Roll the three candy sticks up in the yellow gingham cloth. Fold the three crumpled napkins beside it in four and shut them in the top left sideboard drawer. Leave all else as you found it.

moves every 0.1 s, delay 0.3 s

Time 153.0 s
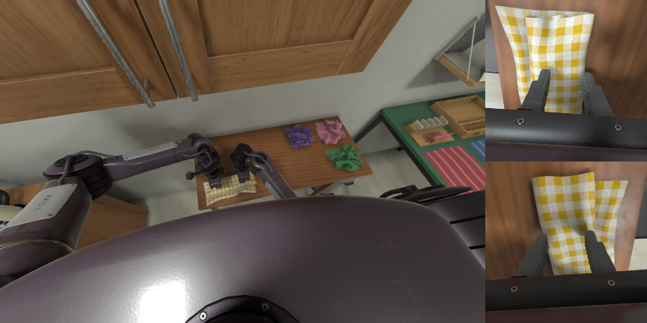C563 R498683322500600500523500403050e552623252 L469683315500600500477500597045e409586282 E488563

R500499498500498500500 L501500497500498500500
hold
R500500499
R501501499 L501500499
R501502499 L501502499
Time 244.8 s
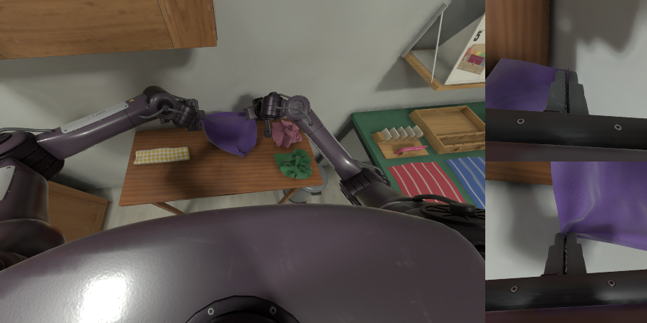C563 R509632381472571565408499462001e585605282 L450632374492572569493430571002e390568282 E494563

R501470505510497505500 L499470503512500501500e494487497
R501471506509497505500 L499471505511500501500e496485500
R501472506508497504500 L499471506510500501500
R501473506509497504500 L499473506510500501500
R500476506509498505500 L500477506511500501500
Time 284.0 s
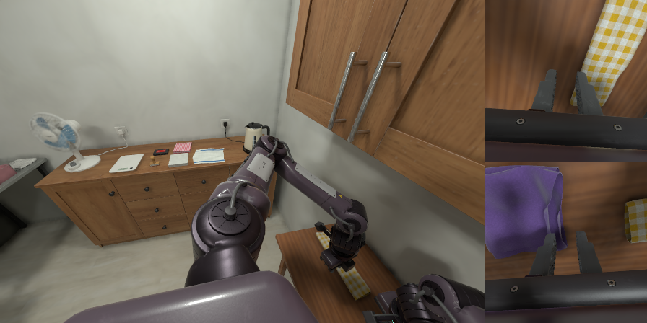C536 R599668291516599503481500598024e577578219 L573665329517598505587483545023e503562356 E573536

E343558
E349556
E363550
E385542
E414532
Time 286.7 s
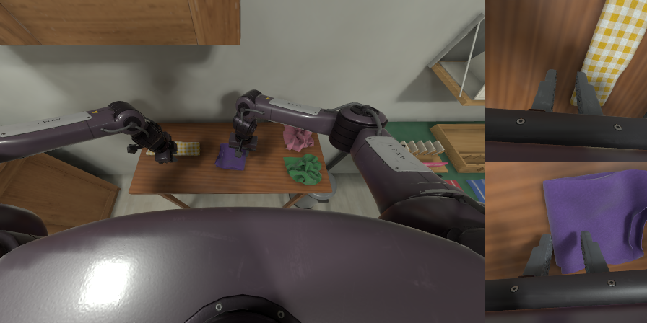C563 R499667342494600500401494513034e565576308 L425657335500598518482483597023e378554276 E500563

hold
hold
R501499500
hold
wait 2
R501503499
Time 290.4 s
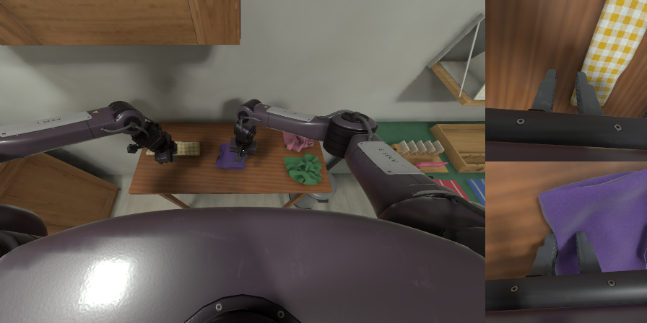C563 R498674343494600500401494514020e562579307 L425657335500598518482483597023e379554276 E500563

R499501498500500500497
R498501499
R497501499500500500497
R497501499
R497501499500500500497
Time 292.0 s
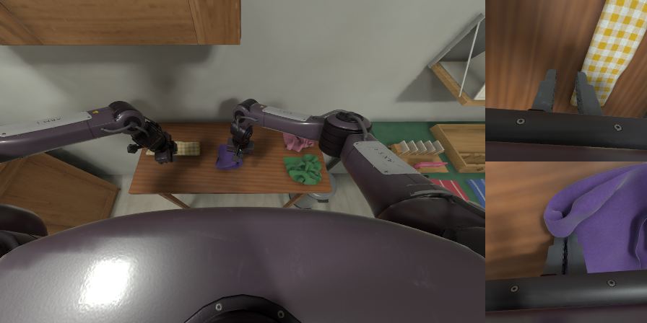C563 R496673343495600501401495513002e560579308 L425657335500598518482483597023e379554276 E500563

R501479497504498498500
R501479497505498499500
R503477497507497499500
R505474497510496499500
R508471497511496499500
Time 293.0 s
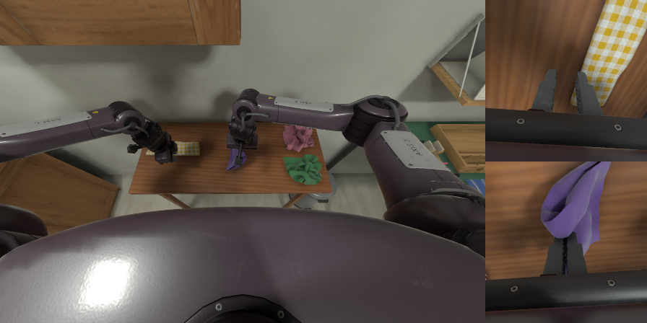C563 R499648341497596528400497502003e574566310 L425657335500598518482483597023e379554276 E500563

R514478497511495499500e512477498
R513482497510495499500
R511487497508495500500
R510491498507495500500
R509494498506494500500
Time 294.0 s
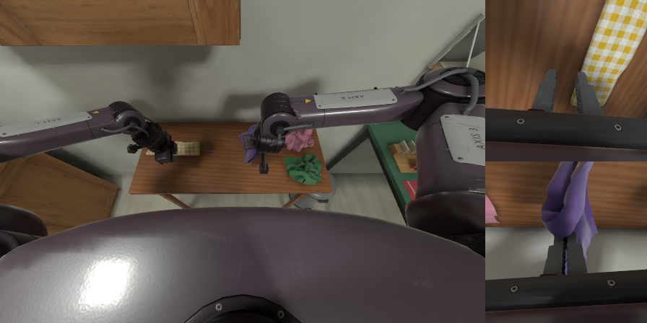C563 R511630339490583555402500483003e590553306 L425657335500598517482483597023e379554276 E500563

hold
hold
hold
hold
hold
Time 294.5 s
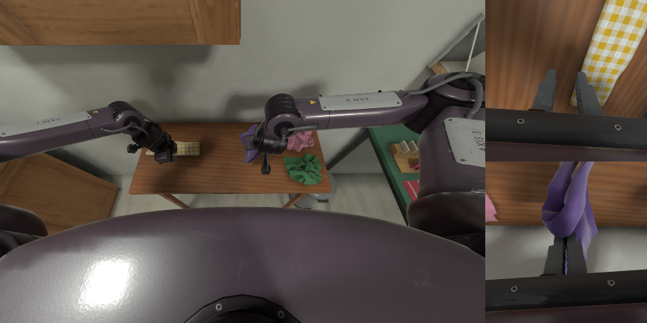C563 R511630339490582556402500482003e591554306 L425657335500598518482483597023e378554276 E500563

hold
hold
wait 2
B498501504
B495503513
R500499498501500500500 B491505525
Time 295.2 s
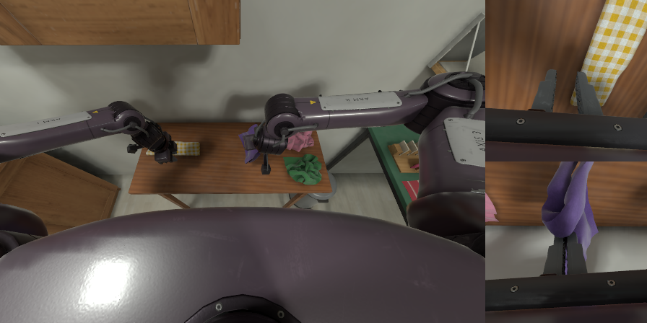C563 R511630339490582556402500482003e591554306 L425656335500598518482483597023e378554276 E500563

B487507536
B483508546
B480510554
B477511561
B475512568
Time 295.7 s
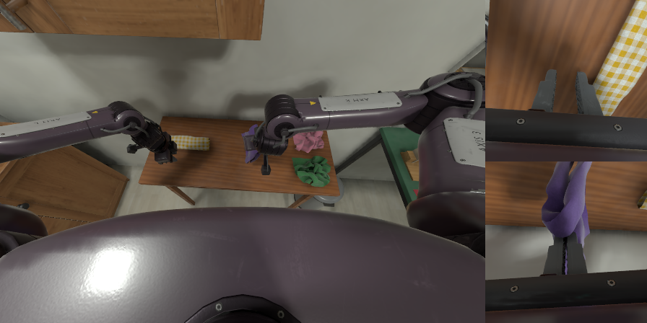C563 R511630339490582556402500482003e592554304 L425656334499598517482483597023e379554278 E500563

B473513573
B471514576
B471514577
B471513577
B472513575
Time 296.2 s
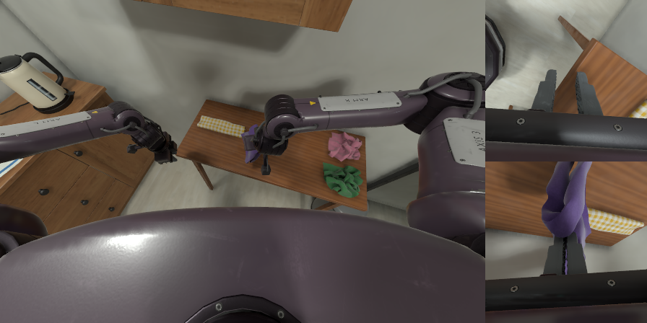C563 R511630339490582556402500482003e591554305 L425657335500598517482483597023e378554275 E500563

B473513572
B475512566
B478510560
B481509552
B484508543
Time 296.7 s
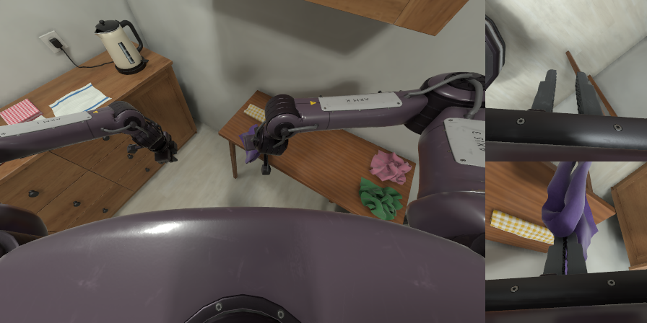C563 R512630339490582556402500482003e594554305 L425656335500598518482483597023e381554280 E500563

B488507533
B492504523
B496502511
hold
hold
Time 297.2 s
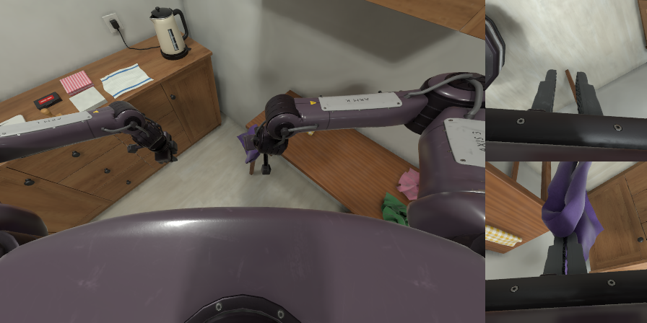C563 R512630339490582556402500482003e591554306 L425656335500598518482483597023e379554276 E500563

hold
hold
hold
hold
hold
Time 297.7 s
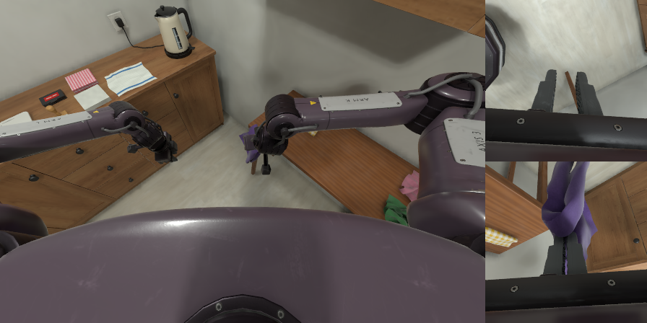C563 R511630339490582556402500482003e590554305 L425657335500598517482483597023e378554275 E500563

hold
hold
hold
E511496
E535489
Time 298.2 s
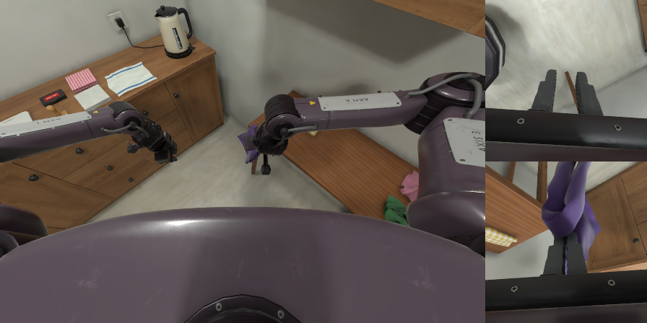C563 R511630339490582556402500482003e590554306 L425656335500598518482483597023e378554276 E500563

E567479
E599470
E623463
E636460
E633460
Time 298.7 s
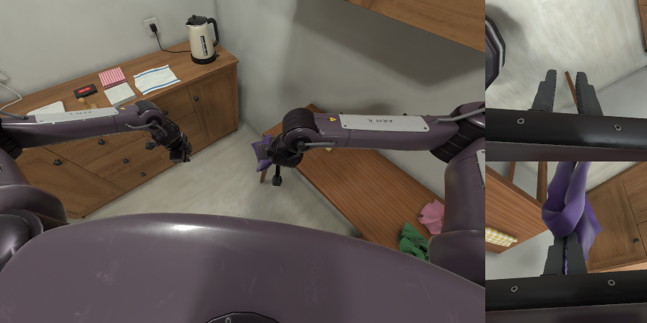C559 R535631332503582557400500506003e605555281 L451658349504598517505483598023e391555302 E514559

E617465
E589473
E553484
hold
hold
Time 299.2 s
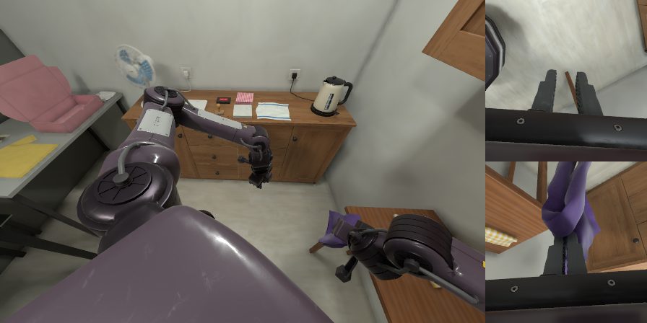C547 R589635285538582543426500567003e611559202 L533661351514598511565483574023e457559352 E552547

hold
hold
hold
hold
hold
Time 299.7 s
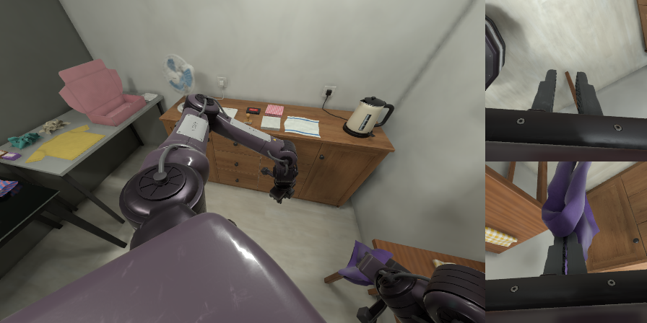C546 R593635277542582539432500573003e608559192 L543662348515598510572483568023e468559355 E557546

hold
B503503504
B508510511
B513517519
B518524527
B523530535
B527536541
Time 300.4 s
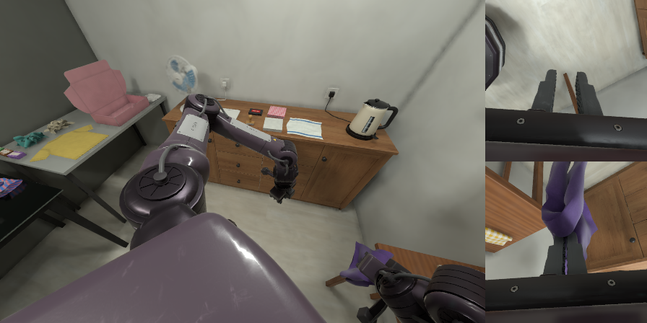C545 R593635278542582540432499573003e608559194 L543661348514598510572482568023e468559357 E557546

B530541546
B533546551
B536549556
B538552559
B539554561
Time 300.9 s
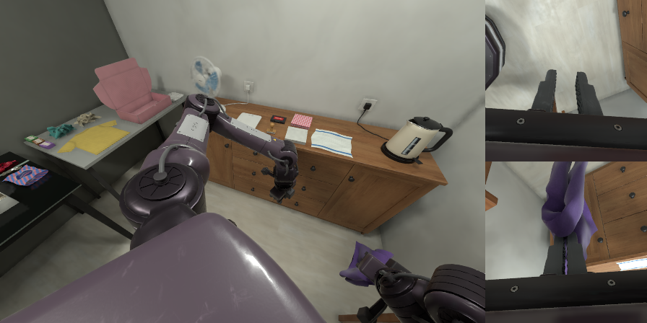C545 R593636277542582539432500573003e606559187 L543662348514598510572483568023e470559352 E557546

B540556562
B540556563
B539555562
B538553560
B537551557
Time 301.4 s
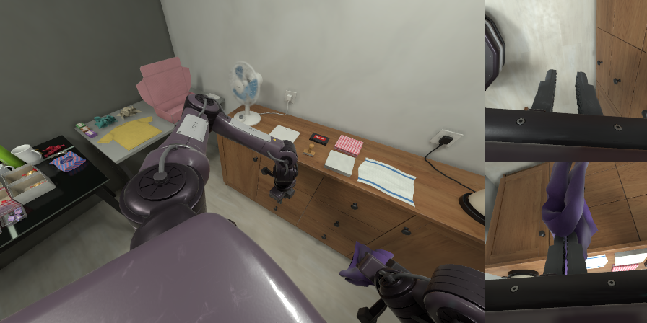C546 R593635277542582539432500573002e607559192 L543662347514598510572483568023e467559354 E557546

B534548553
B531543549
B528538544
B525532537
B520526530
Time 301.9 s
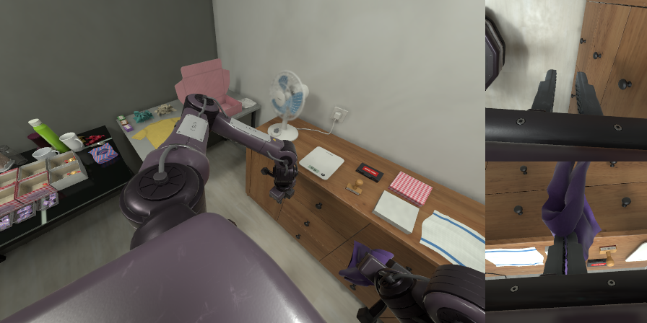C546 R593635276542582539432500573002e607559191 L543662347515598509572483568023e467559354 E557546

B515520523
B510513515
B505506507
hold
hold
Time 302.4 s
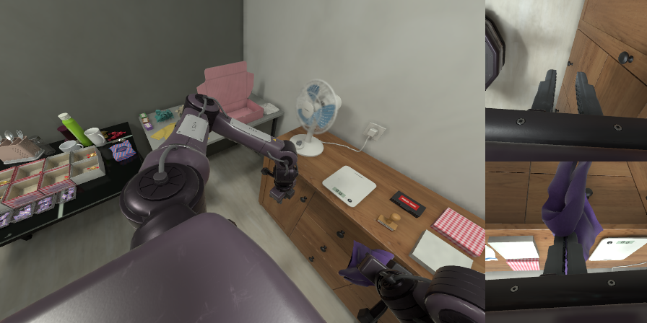C546 R593635276542582539432500573002e608559191 L543662346515598509572483568023e468559353 E557546

hold
hold
hold
hold
hold
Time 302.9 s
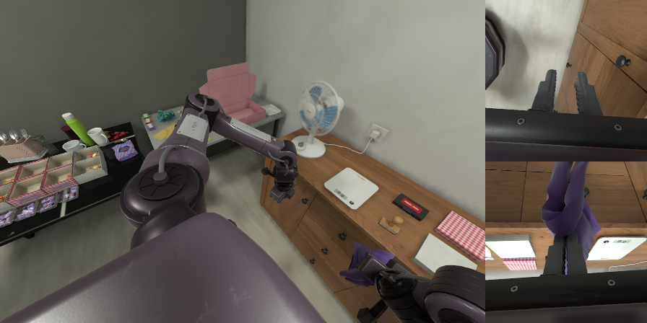C545 R593635277542582539432500573002e608559193 L543661348515598510572483568023e468559355 E557546

hold
hold
hold
E487502
E461506
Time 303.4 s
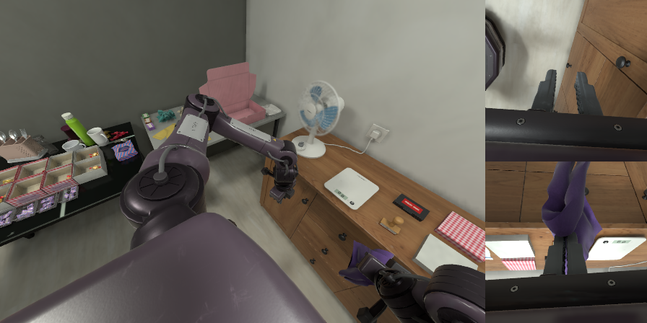C546 R593635277542582539432500573002e608559192 L543662348515598510572483568023e468559355 E557546

E427512
E396517
E374520
E366521
E373520
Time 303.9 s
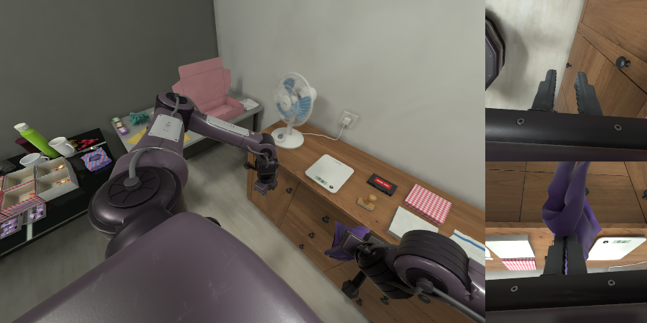C547 R582635295534582546419500559002e613559214 L520661354512598512557483580023e445559347 E546548

E395517
E428511
hold
hold
hold
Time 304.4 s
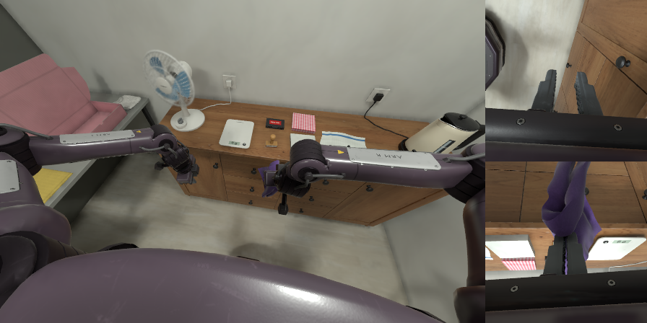C553 R526633334498582557400500496002e600557289 L440659342502598517496483598023e385557290 E508554

hold
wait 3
R501501499 L501501499
R501506499e500508500 L501506499e501508502
R501514499e500515500 L500514499e501516502
R500520499e500522500 L500520499e501522502
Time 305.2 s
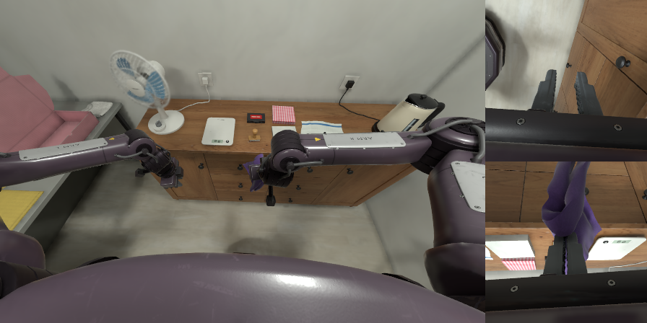C554 R517633336493582557401500487002e594556298 L430659336501598518487483598023e381556279 E503554

R500524499e500525499 L501524500e502524502
R501524499e501523499 L501524499e502522503
R501522499e501521499 L501521499e502521503
R501519498e500519500 L501517499e501519502
R501519498e500520500 L501519499e501520502
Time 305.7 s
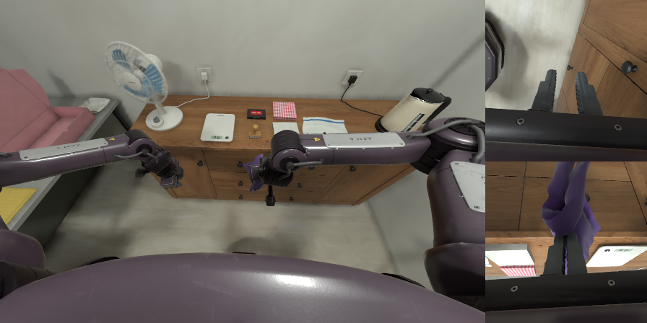C554 R517634336493582557401500487002e594559298 L430661336501598517487483598023e381558280 E503554

R501521499e500522500 L500521499e501522502
R500521499e500523500 L500521499e501523502
R500518499e500521500 L501518500e501522501
R501513499e500517500 L501513499e501519501
R501507499e500510500 L500506499e501511501
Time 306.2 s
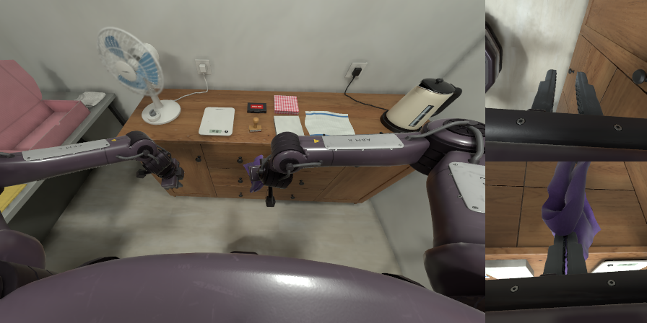C554 R517634336493582557401500487002e594557298 L430661336501598517487483598023e381557280 E503554

hold
hold
hold
hold
L501500499
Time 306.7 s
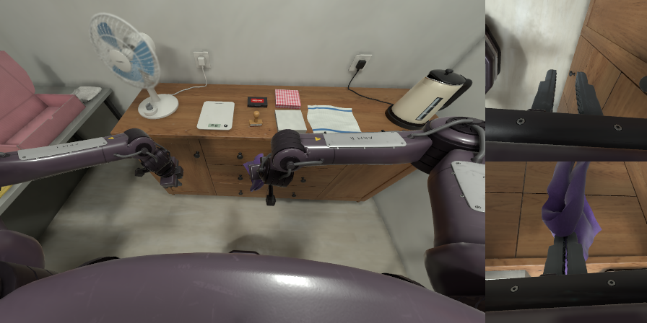C554 R517632336493582557401500488002e594556298 L430658337501598518487483598023e381556279 E503554

hold
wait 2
R513496496499501500500 L510504501505502500504
R524493494497502499500 L520508504510504500507
R528492494496502499500 L524509505512505500500
R528493495496502499500 L524508507513505500503
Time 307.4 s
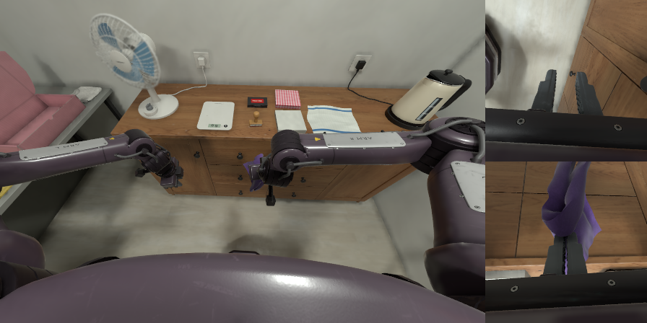C554 R519632336493582556401500488002e596556297 L432660337501598520488480597023e381557279 E503554

R527494494496502499500 L523508508513505500500
R525494494496501499500 L523508508513505500500
R525494495496502499500e517492485 L523508508513505500500
R524495495496502499500 L523507509513505500505e509508510
R523496495496502498500 L524506510512505500500
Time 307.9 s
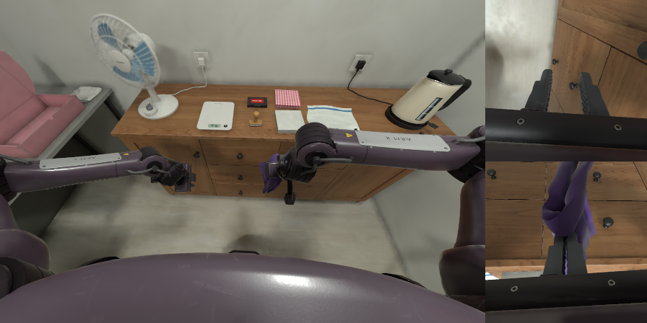C554 R533629333497586550400501491002e607553289 L444665341504591542497458591032e383562282 E503554

R523496496497502498500 L524505511512505500503
R523497496497502499500 L523506510513505500500
R521498495496502499500 L523505511513505500500
R520499495497502500500 L524504511513504499500
R520500496498502500500 L524503513514503498500
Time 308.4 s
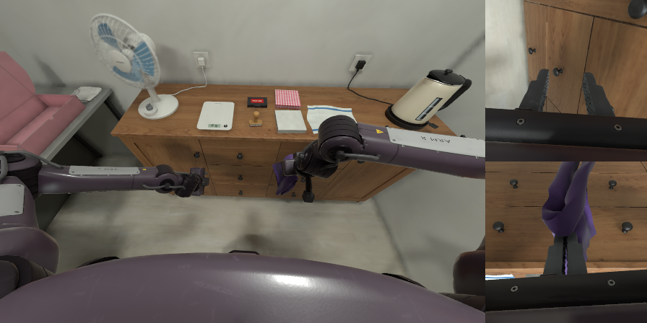C554 R546627331501590544400503495002e615550280 L457669347508578562505438578040e389568287 E503554

R519500496498501501500 L524504513515503498500e522521511
R518499496498501501500 L524503515515503498504e523526507
R518499496498502500500 L523503516514502498500e524529504
R517499497498502500500 L524502517514502497505e525530502
R517499497498502501500 L524502517514503497500e528530501
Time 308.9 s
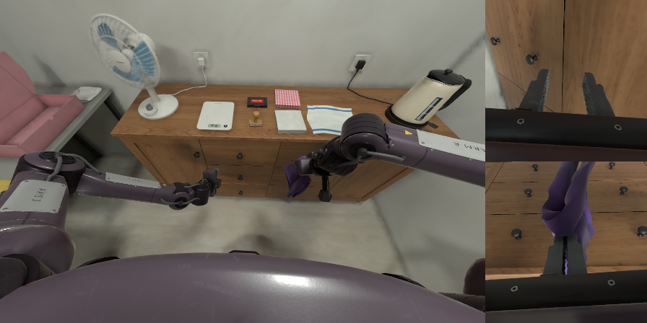C554 R556627329501592540400502498002e620550273 L469671354513562577508422562040e397575293 E503554

R516499497 L524501519515503498500e530529499
R515499497499502501500 L525501520515503498500e534528499
R515500497498502501500 L525502520514503498503
R514499497498502501500 L524501521514503498500
R512499497 L522500519513502498500
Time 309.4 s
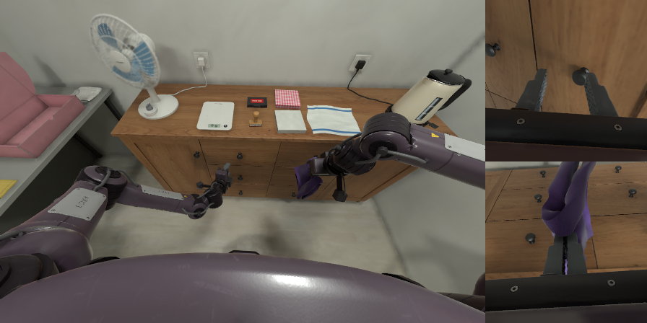C554 R566626328501593536400501502002e625550262 L483673365520537591507407536045e415593294 E503554

R507500498499501500500 L514499511508501498500
R502500498 L505499503503501499500
R499499499
hold
hold
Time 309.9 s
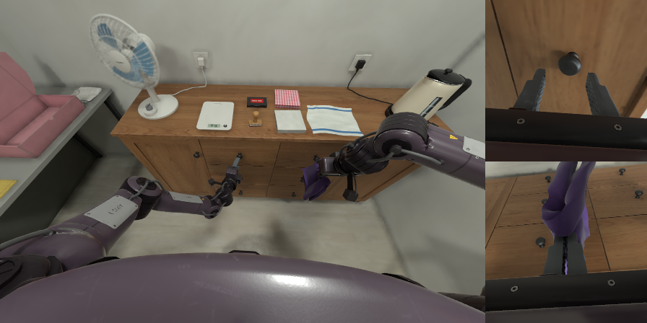C554 R571627327501594534400500504002e627550258 L493673373524519595505402519048e429601293 E503554

hold
R499499499
R498499499
hold
hold
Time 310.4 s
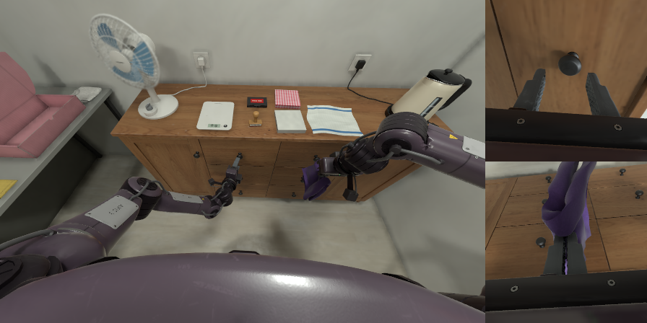C554 R571627327501594534400500504002e627550258 L493673373524519595505402519048e429601293 E503554

hold
L499499499
hold
hold
hold
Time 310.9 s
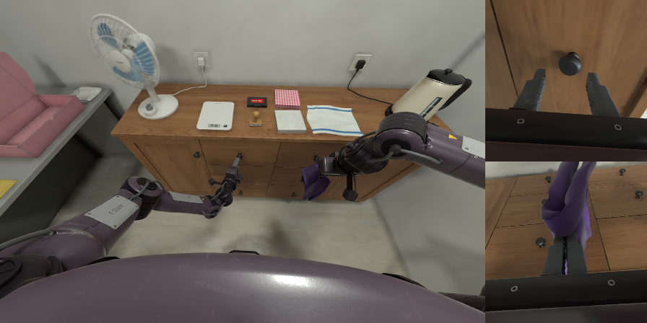C554 R571627327501594534400500504002e627550258 L493673373524519595505402519048e429601293 E503554

hold
hold
hold
hold
L501499508
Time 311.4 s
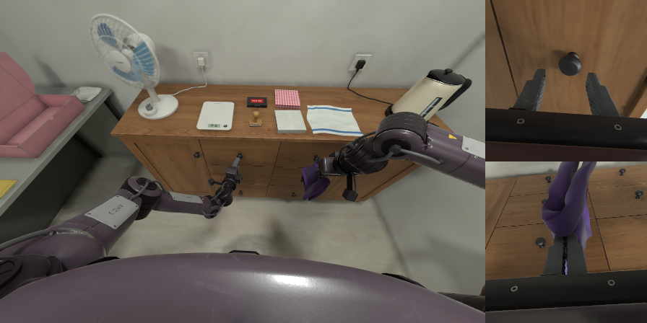C554 R571627327501594534400500504002e627550258 L493673373524519595505402519048e429601293 E503554

L502500516
L502500516
L502500513
L502500511
R499499499 L501499509
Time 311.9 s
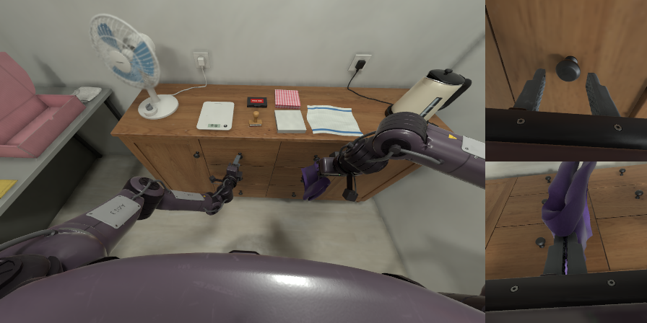C554 R571627327501594534400500504002e627550258 L493674378524519595505402519048e431602293 E503554

L502500507
L501500506
L500501504
L500501502
hold
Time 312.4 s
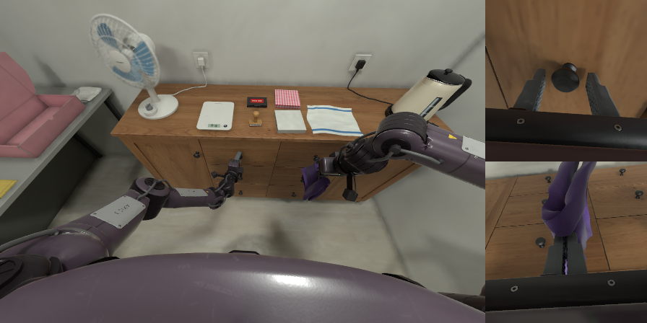C554 R571627327501594534400500504002e627550258 L495674384524519595505402519048e435602293 E503554

L500499500
hold
hold
hold
hold
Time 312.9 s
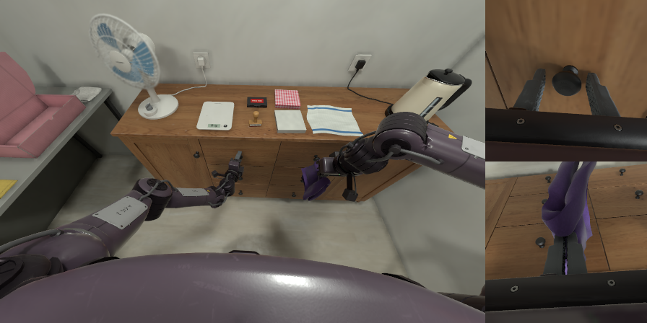C554 R571627327501594534400500504002e627550258 L495674385524519595505402519048e436603293 E503554

L498498499
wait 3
L499499499500500500460
L499499499500500500460
L499499499500500500460
hold
L499499499501500500460
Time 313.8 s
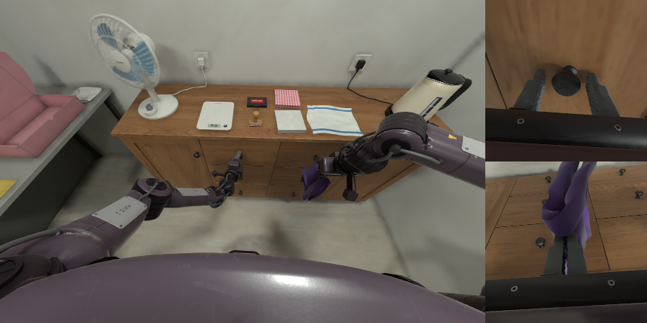C554 R571627327501594534400500504002e627550258 L495674385524519595505402519048e436603293 E503554

hold
L499499499500500500500
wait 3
L499499497
L499499496
L499499492
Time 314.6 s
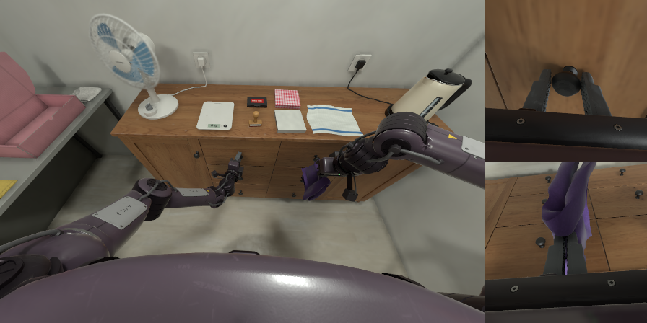C554 R571627327501594534400500504002e627550258 L495674385524519595505402518035e436603293 E503554

L499499489e498498502
L499499486
L499499483
L499499480
L499499480
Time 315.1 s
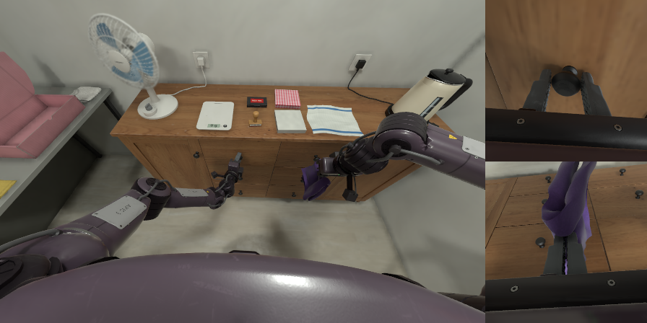C554 R571627327501594534400500504002e627550257 L494674383524519595505402518035e435602292 E503554

L499499480
L498499480
L498499477
L498499474e491505493
L498499471e492506491
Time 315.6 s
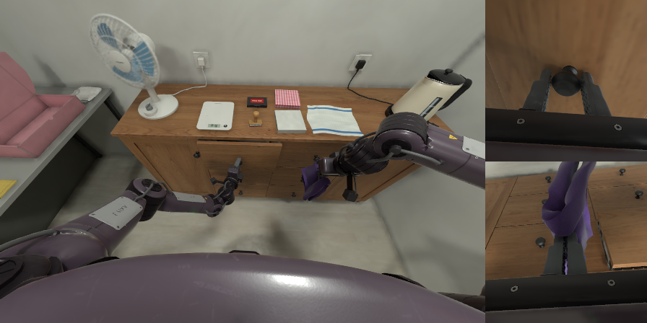C554 R571627327501594534400500504002e627550257 L494674374524519595505402518035e432602292 E503554

L498499469e492507490
L498499467e491509487
L498499466e490511484
L498499463e490512481
L498499461e489513477
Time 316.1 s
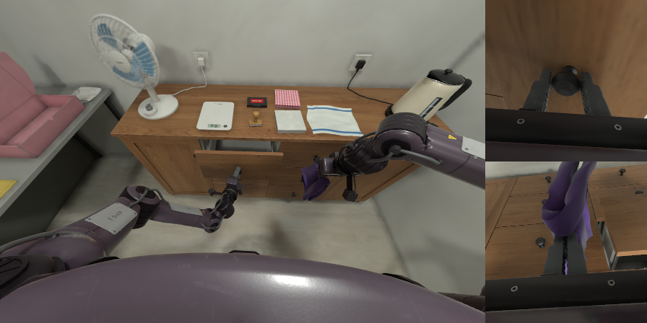C554 R571627327501594534400500504002e627550258 L494674358524519595505402518035e426606286 E503554

L498499458e489514474
L498499460e491513474
L498499474e494507483
hold
hold
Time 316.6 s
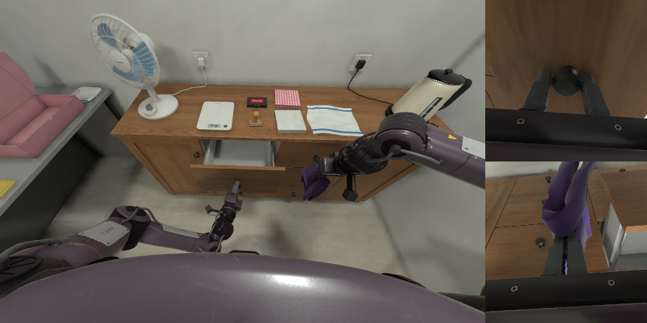C554 R571627327501594534400500504002e627550258 L493674339524519595505402518035e422612277 E503554

hold
hold
hold
L499499494e498503494
L499499487e496505487
L499499481e495506483
